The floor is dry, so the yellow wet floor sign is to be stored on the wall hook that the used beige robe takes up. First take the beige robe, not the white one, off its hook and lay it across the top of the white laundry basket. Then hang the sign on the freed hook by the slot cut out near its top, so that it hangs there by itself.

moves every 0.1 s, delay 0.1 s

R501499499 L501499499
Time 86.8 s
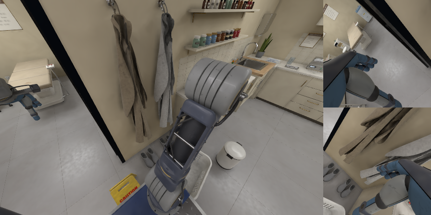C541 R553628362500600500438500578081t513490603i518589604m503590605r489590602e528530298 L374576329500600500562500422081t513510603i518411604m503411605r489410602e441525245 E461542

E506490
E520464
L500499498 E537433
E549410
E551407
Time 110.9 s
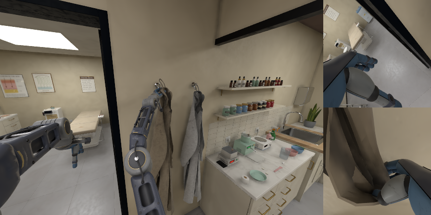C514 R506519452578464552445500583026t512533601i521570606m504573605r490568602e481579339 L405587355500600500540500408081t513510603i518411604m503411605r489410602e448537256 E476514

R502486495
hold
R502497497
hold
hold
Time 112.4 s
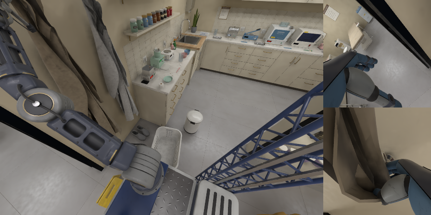C553 R342500394518464592402500519022t514535600i520569605m504571605r490566602e406562299 L340571254500600500593500465081t513510603i518411604m503411605r489410602e441521215 E430553

R503497499
hold
Rr500497500
hold
hold
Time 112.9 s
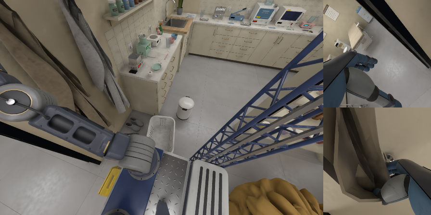C554 R339499390516464592401500517022t514535600i520569605m503571605r490566602e404562297 L340571250500600500594500467081t513510603i518411604m503411605r489410602e441520214 E429554

Rr501499500
hold
Re503495496
hold
Rt502515494e505492496
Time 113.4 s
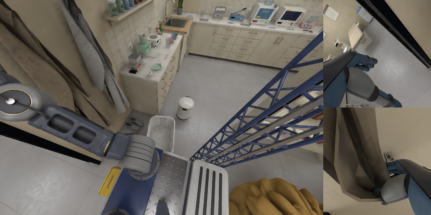C554 R339500390516464592401499516022t514535600i520569605m503571605r490566602e405560296 L340571250500600500594500467081t513510603i518411604m503411605r489410602e441520214 E429554

hold
Re505493498
hold
Re505495500
hold
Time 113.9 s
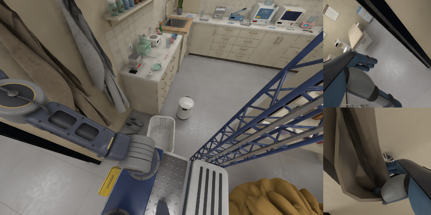C554 R339500390516464592401499516022t514535600i520569605m503571605r490566602e407556295 L340571250500600500594500467081t513510603i518411604m503411605r489410602e441521214 E428554

Re505495501
L501499499
Re505496502
hold
Re504497503
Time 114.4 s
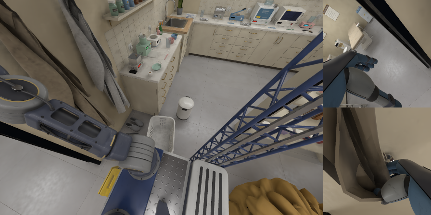C554 R339500390515464592401499516021t514536600i520569605m503571605r490566602e410553294 L340571250500600500594500467081t513510603i518411604m503411605r489410602e441520214 E429554

hold
Re505497504
Rt502513495i496482497m501490498
Re505497505
hold
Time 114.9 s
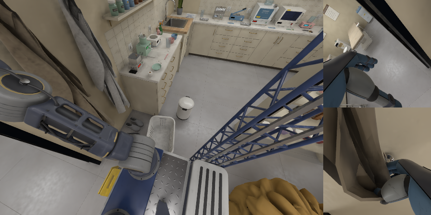C554 R338500390515464592401500516021t514536600i519568606m504570605r491566602e412550295 L340571250500600500594500467081t513510603i518411604m503411605r489410602e441521214 E428554

Re505497506
Re506496506
Re506497507
hold
R506496499e505496499
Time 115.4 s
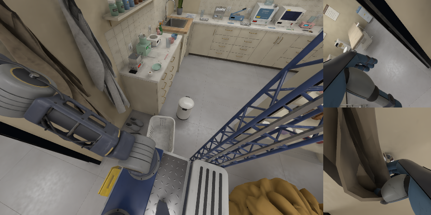C554 R339500390515465592401499516020t513536600i519568606m504570605r491565602e415548297 L340571250500600500594500467081t513510603i518411604m503411605r489410602e441521214 E428554

R511496497e507490489
R518497495e507488478
R524498494e506488470
R528497496e503492470
R529497500501501502500e498499474
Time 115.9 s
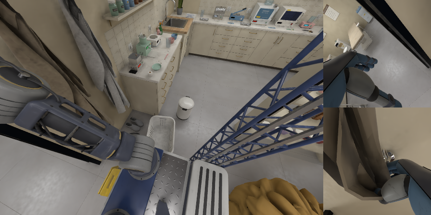C554 R348500388515464592401500516020t514536600i519567606m504569605r491565602e419541284 L340571250500600500594500467081t513510603i518411604m503411605r489410602e441521214 E429554

R529497503501502502500e492506478
R530497506500503501500e485512483
R532495507500503501500e481517487
R534494506501504502500e483516490
R540494505501505501500e488513490
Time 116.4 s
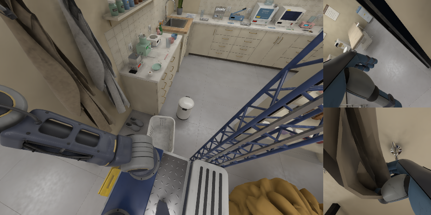C554 R361500391517464592402500519019t514536600i519567606m504569605r491565602e412547275 L340571250500600500594500467081t513510603i518411604m503411605r489410602e441520214 E429554

R546495504501505501500t501512495r499500500e492510490
R551495503501504501500e496506490
R554495503501504501500e499502492
R556495505500505501500e501500496
R555496507500505501500
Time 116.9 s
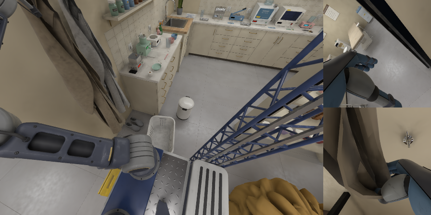C554 R386499392523464590403500525019t514536600i519568606m504569605r490565602e410549271 L340571250500600500594500467081t513510603i518411604m503411605r489410602e441521214 E429554

R555496509501505501500
R555495510501505501500
R555495510500506500500
R555495510500506500500e509491511
R555495509500506501500t500512495e508492512
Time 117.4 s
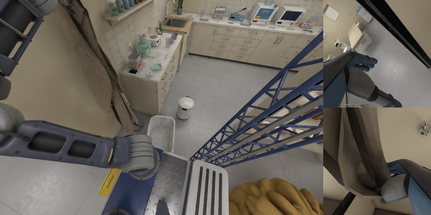C554 R416498397530464588405502532020t514536600i519568605m504569605r490565602e414545274 L340571250500600500594500467081t513510603i518411604m503411605r489410602e441521214 E429554

R555495509500506501500e510491513
R555495507501506500500e511490512
R555496506501507500500e512490512
R554495505500507501500e514490512
R555495504500507501500e515490513
